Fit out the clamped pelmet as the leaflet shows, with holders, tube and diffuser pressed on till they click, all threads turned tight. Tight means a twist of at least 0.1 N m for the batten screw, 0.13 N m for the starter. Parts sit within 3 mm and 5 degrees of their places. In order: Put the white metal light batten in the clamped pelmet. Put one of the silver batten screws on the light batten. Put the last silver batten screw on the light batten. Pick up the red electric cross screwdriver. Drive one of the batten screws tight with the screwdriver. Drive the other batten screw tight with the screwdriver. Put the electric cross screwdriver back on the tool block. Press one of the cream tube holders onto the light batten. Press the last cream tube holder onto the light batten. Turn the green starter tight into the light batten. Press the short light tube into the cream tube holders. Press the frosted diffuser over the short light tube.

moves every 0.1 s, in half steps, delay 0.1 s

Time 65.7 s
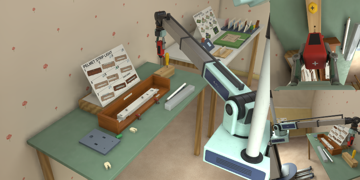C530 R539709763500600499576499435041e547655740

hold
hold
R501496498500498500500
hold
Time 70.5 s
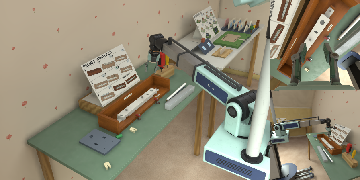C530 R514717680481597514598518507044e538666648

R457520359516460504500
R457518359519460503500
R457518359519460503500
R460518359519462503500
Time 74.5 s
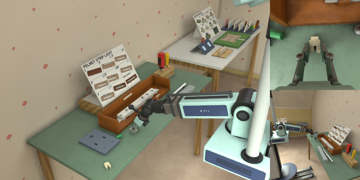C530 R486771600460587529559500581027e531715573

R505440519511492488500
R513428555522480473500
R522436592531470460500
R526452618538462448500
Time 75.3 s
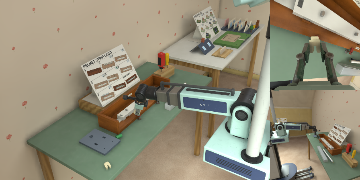C530 R493755630491586550511451587027e520702589

R526480606526460425500
R527480604520460422500
R525482603514462421500
R526482606509464418500
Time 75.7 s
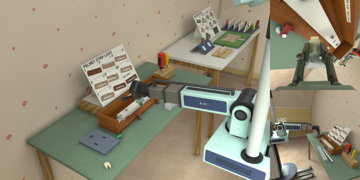C530 R498751649516577561465446577027e510704600

R526482610504466418500
R527480616501470416500
R529482621497474418500
R527492620495478426500
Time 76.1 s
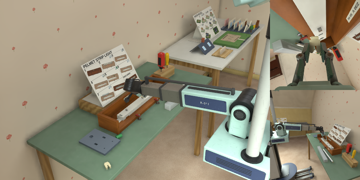C530 R503747669539562568429474566027e500708616

R526508610494482437500
R519530577495488456500
R511548543497494473500
R503540515
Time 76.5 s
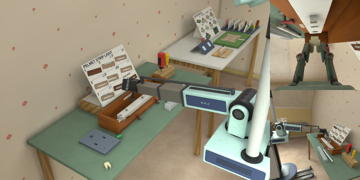C530 R507751685551551569420499560027e496718630

R500522504
hold
hold
hold
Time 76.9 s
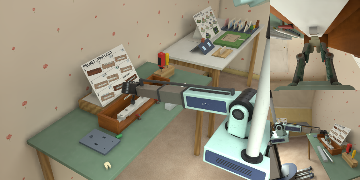C530 R507754685552550569420501559027e496721630

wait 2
R500502500
R500506500
R500510500
R500512500
R498514499
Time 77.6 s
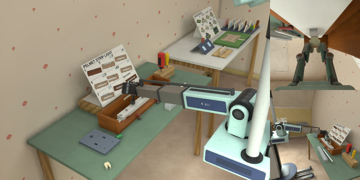C530 R507755685552550569420501559027e496722630

R498514499
R498514499
R500516500
R500520500
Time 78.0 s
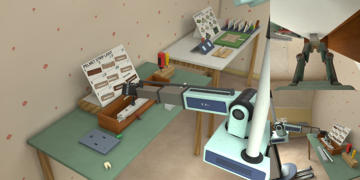C530 R507757685552549570420500560027e496724630

R500522500
R500526500
R500524500
R499528502
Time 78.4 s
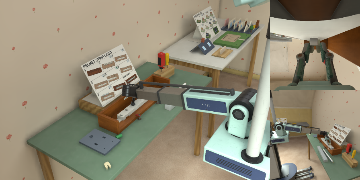C530 R507758685552548570420500559027e495726630

R499502502497500501500
hold
hold
hold
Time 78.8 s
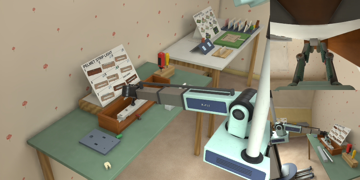C530 R507758685552548570420501559027e496725630

hold
hold
R500502500497500501500
R500500500
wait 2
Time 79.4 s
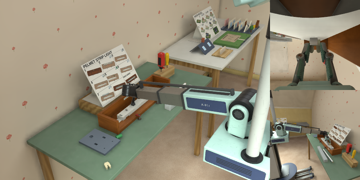C530 R507758685552549570420501559027e496724630

hold
R500500500497500501513
hold
hold
R498500499500500500500
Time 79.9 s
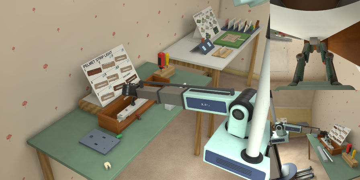C530 R507758685552550569420501559038e496724630

hold
hold
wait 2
R493478480503502504504
R481458455506504510500
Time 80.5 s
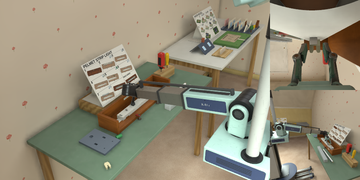C530 R506758685552550569420501560040e495723630

R469456416509506521500
R462472387513508530500
R457490367516512541500
R457500359519514547500
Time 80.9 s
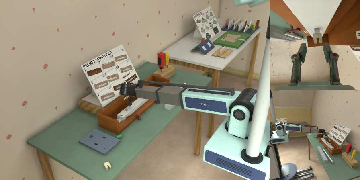C530 R501751670547553571423486562044e494716612

R455504358518518554500
R455508358518520558500
R455508358518522563500
R456508357517524564500
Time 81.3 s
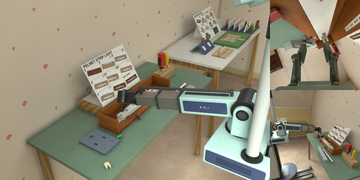C530 R493752644536558573440455566044e494714588

R456506357515526568500
R455506358513526571500
R455506358509528574500
R455508358507530575500
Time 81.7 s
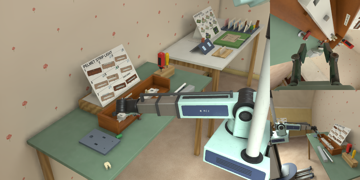C530 R485753618521563574476430567044e496712565

R453508357502532574500
R453508357499532575500
R453506357498532574500
R453506357494532572500
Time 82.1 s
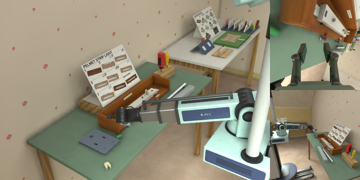C530 R477754592505568573524428565044e498711544

R453506357491532570500
R453506357488530567500
R453506357487530564500
R453508357485528560500
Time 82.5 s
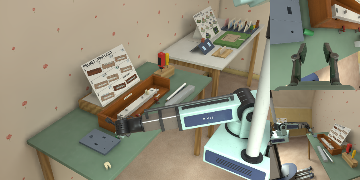C530 R468755566489570570563450560044e499711524

R454508356483528555500
R453508357484524550500
R456508366485522544500
R458510378486518538500
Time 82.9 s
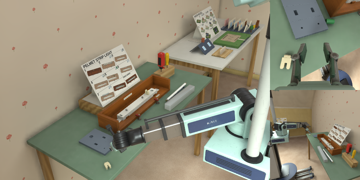C530 R461756540476571567584481550044e498712504

R464516404489514528500
R472522432491508520500
R482518463494504510500
hold
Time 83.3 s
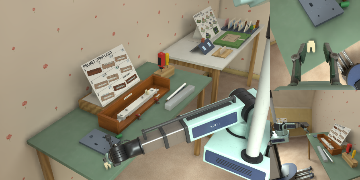C530 R455759524470570564590499544044e495715493

hold
hold
hold
R493526512
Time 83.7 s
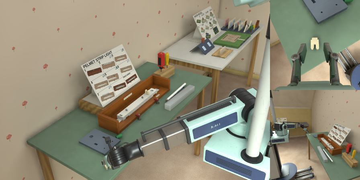C530 R454760523469571564590500543044e495715493

R488550521
R485562526500502500500
R487554523
R492534514
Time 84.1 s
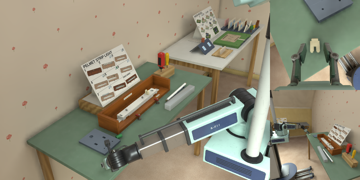C530 R452769527470571564590500543044e492722496

hold
hold
hold
R500500500500500500460
R500500500500500500460
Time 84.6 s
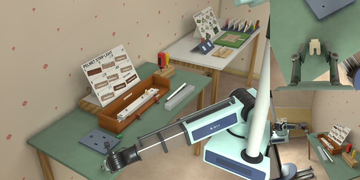C530 R451771527470571564590500543044e492724497

R500500500500500500460
R500500500500500500460
hold
hold
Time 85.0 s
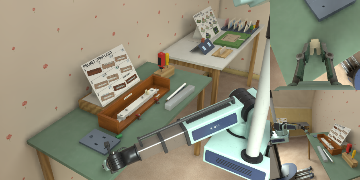C530 R451771527470571564591500543027e492724497

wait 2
R500466500496500503500
R500432500490502506500
R501396510481504510500
R504382525472508517500
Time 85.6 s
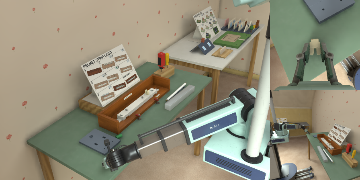C530 R451764527469572561591504542027e493714499

R509390558463510521500
R513410587458514522500
R516440616451516523500
R518464629446518523500
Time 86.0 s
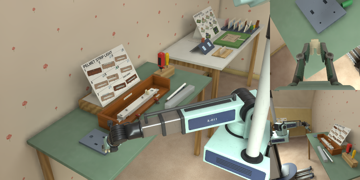C530 R453745538464581546592523532027e499696519

R521480635443520521500
R520486637439522519500
R520488637437524515500
R520488637434526511500
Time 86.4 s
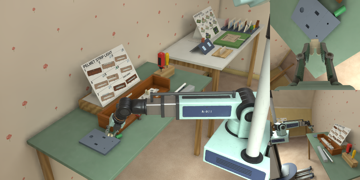C530 R457741563457588519590542508027e506690552

R520486637434526507500
R520488637435524503500
R520488637435524498500
R522488638436522496500
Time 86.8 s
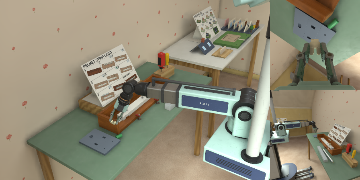C530 R460739588455588489587542475027e509689587

R522488638438522493500
R522490638441518490500
R521502635445516488500
R519520630450514486500
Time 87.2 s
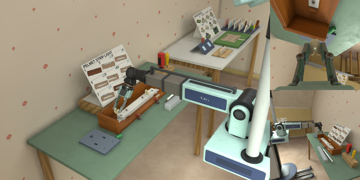C530 R464737613455581462584523451027e509691623

R516552603459512487500
R511576570467508489500
R506584535478506490500
R502576513488504493500
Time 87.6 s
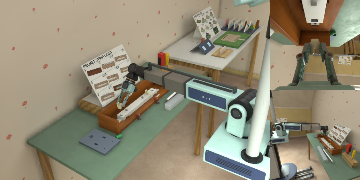C530 R467747630458572445581503442027e508705644

R502550501495502497500
hold
R500506500
hold
